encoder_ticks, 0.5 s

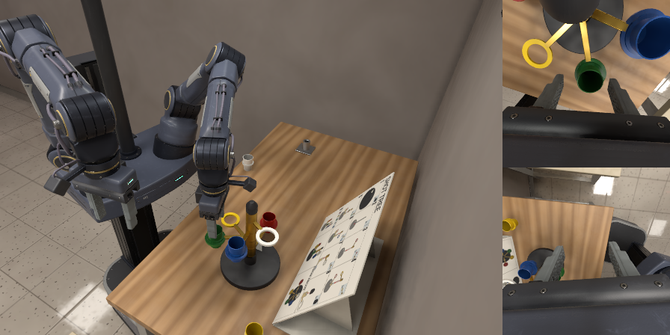R joints -43 20 -53 82 -6 81 60, 458 -285 330, 1 -3 -100, -92 -39 0, 64. L joints -22 55 20 70 -34 73 82, 506 -63 171, 0 0 -100, 51 -86 -1, 64. Torso joints 580. Base. Camera 956 -455 816, -51 60 -61, 75 66 2
1560,2280,1444,2983,1984,2973,2731,64,1796,2676,2278,2847,1657,2878,2980,64,580,0,0,2048

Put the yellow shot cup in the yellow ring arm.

1672,2454,1551,2924,2025,2815,2542,64,1890,2508,2303,2972,1681,2906,2914,64,581,0,0,2048
